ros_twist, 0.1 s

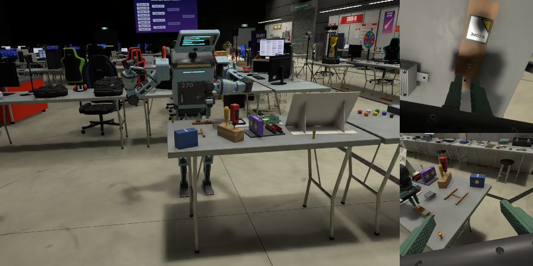R 319 -388 356, 78 50 -36, 59 -79 18, 110. L 428 76 69, 0 -1 -100, -100 3 0, 15. Base. Camera 2559 -238 611, -95 11 -30, 12 99 -2

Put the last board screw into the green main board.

right_twist: {linear: {x: 0.000, y: 0.000, z: 0.000}, angular: {x: 0.00, y: 0.00, z: 0.00}}
right_gripper: {position: 0.110}
left_twist: {linear: {x: -0.011, y: -0.012, z: -0.008}, angular: {x: 0.00, y: 0.00, z: 0.00}}
left_gripper: {position: 0.015}
cmd_vel: {linear: {x: 0.000, y: 0.000}, angular: {z: 0.00}}
